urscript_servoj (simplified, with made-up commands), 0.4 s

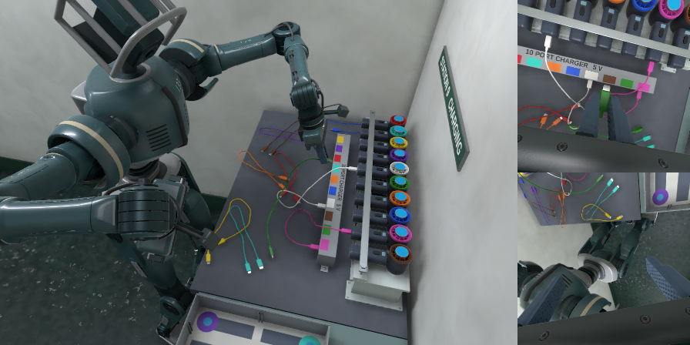R joints -25 117 41 91 -28 105 -166, 355 -313 469, -28 52 -80, 14 -81 -57, 110. L joints 102 44 -99 108 79 -81 76, 505 180 274, 34 5 -94, 18 -98 1, 12. Torso joints 462. Base. Camera 680 -649 1012, -30 65 -69, 91 41 -1
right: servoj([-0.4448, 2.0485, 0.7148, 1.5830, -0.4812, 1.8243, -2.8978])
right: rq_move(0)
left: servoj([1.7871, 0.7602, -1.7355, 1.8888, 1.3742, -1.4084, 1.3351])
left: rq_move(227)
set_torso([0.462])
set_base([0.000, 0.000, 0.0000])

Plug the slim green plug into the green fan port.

right: servoj([-0.4453, 2.0505, 0.7151, 1.5807, -0.4803, 1.8260, -2.8981])
left: servoj([1.6291, 0.8719, -1.8460, 1.7709, 1.2286, -1.1761, 1.1855])
left: rq_move(254)
set_base([0.000, 0.000, -0.0003])
